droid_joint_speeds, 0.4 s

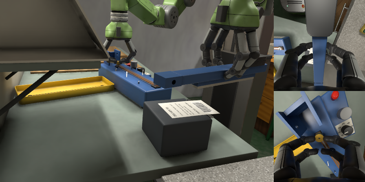R joints -21 13 32 69 122 147 -9, 532 -21 77, 2 3 -100, -87 49 0, 17, tips 19 -16 130, 18 17 129, -18 11 127, -18 -11 127. L joints 26 -7 82 39 118 151 1, 483 396 160, 0 0 -100, 1 100 0, 29, tips 19 22 146, 18 -23 146, -18 -23 146, -18 22 146. Torso joints 821. Base. Camera 926 732 292, -50 -79 -35, -85 52 5

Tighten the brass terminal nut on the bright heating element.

[-0.02, -0.27, 0.50, -0.33, 0.05, -0.04, -2.14, 0.89, 0.000, 0.011, -0.002, 0.000, -0.006, -0.003, 0.000, -0.003, 0.003, 0.000, 0.003, 0.003, 0.00, 0.00, 0.00, 0.00, 0.00, 0.00, 0.00, 0.89, 0.000, 0.000, 0.000, 0.000, 0.000, 0.000, 0.000, 0.000, 0.000, 0.000, 0.000, 0.000, 0.000, 0.000, 0.000, 0.000]
